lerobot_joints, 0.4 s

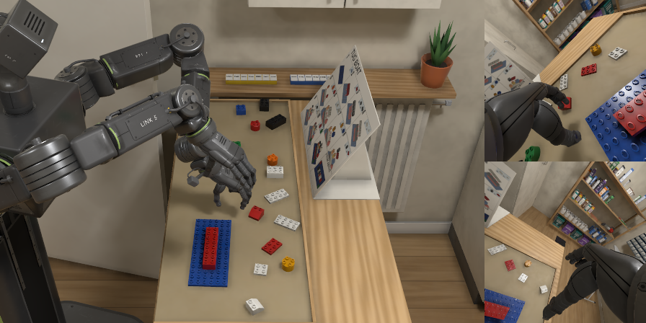R joints 131 19 -110 95 92 -71 75, 537 -10 331, 0 0 -100, 100 0 0, 81, tips 13 -10 103, 18 89 104, 3 90 105, -11 90 102, -24 88 86. L joints 107 45 -129 124 44 -66 107, 489 180 67, 0 0 -100, -98 -21 0, 50, tips 12 -8 104, 20 -70 105, 6 -71 105, -9 -34 55, -18 -33 49. Torso joints 725. Base. Camera 801 -945 1172, -19 75 -64, 97 25 1
{"right_j1.pos": 130.9, "right_j2.pos": 18.7, "right_j3.pos": -109.8, "right_j4.pos": 95.1, "right_j5.pos": 92.1, "right_j6.pos": -71.3, "right_j7.pos": 75.4, "right_grip.pos": 100, "right_thumb_x.pos": 12.5, "right_thumb_y.pos": -10.4, "right_thumb_z.pos": 103.3, "right_index_x.pos": 17.7, "right_index_y.pos": 89.0, "right_index_z.pos": 104.3, "right_middle_x.pos": 3.3, "right_middle_y.pos": 89.6, "right_middle_z.pos": 105.3, "right_ring_x.pos": -10.5, "right_ring_y.pos": 89.9, "right_ring_z.pos": 102.2, "right_little_x.pos": -23.7, "right_little_y.pos": 87.8, "right_little_z.pos": 85.8, "left_j1.pos": 107.4, "left_j2.pos": 44.8, "left_j3.pos": -129.3, "left_j4.pos": 123.8, "left_j5.pos": 44.1, "left_j6.pos": -66.2, "left_j7.pos": 107.3, "left_grip.pos": 62, "left_thumb_x.pos": 12.3, "left_thumb_y.pos": -7.7, "left_thumb_z.pos": 104.1, "left_index_x.pos": 20.4, "left_index_y.pos": -70.0, "left_index_z.pos": 105.0, "left_middle_x.pos": 6.0, "left_middle_y.pos": -70.6, "left_middle_z.pos": 104.7, "left_ring_x.pos": -8.7, "left_ring_y.pos": -34.2, "left_ring_z.pos": 55.1, "left_little_x.pos": -18.2, "left_little_y.pos": -33.3, "left_little_z.pos": 49.4, "t1.pos": 725.3, "forward.pos": 0.0, "left.pos": 0.0, "turn_left.pos": 0.0}

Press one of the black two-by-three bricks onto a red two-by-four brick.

{"right_j1.pos": 131.0, "right_j2.pos": 18.7, "right_j3.pos": -109.7, "right_j4.pos": 95.0, "right_j5.pos": 92.3, "right_j6.pos": -71.4, "right_j7.pos": 75.2, "right_grip.pos": 100, "right_thumb_x.pos": 12.5, "right_thumb_y.pos": -10.3, "right_thumb_z.pos": 103.3, "right_index_x.pos": 17.8, "right_index_y.pos": 89.0, "right_index_z.pos": 104.3, "right_middle_x.pos": 3.3, "right_middle_y.pos": 89.6, "right_middle_z.pos": 105.3, "right_ring_x.pos": -10.6, "right_ring_y.pos": 89.9, "right_ring_z.pos": 102.2, "right_little_x.pos": -23.7, "right_little_y.pos": 87.8, "right_little_z.pos": 85.8, "left_j1.pos": 105.4, "left_j2.pos": 57.4, "left_j3.pos": -125.2, "left_j4.pos": 114.5, "left_j5.pos": 47.3, "left_j6.pos": -57.8, "left_j7.pos": 87.3, "left_grip.pos": 62, "left_thumb_x.pos": 12.2, "left_thumb_y.pos": -7.7, "left_thumb_z.pos": 104.1, "left_index_x.pos": 20.3, "left_index_y.pos": -70.2, "left_index_z.pos": 105.0, "left_middle_x.pos": 5.9, "left_middle_y.pos": -70.8, "left_middle_z.pos": 104.7, "left_ring_x.pos": -8.8, "left_ring_y.pos": -34.2, "left_ring_z.pos": 55.2, "left_little_x.pos": -17.6, "left_little_y.pos": -33.4, "left_little_z.pos": 49.0, "t1.pos": 724.1, "forward.pos": -0.1, "left.pos": 0.0, "turn_left.pos": 0.0}
